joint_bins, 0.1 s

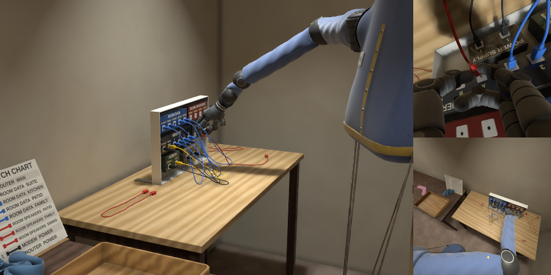R joints 77 92 -111 79 -19 -8 43, 613 -1052 1000, 55 -34 -77, 74 62 25, 0, tips 0 -27 167, 15 0 171, -15 -25 119. Torso joints 916. Base. Camera 655 1443 1573, -3 -97 -23, -100 3 0

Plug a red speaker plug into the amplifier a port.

128 127 128 127 128 128 128 0 128 128 128 128 128 128 128 128 128 128 128 128 128
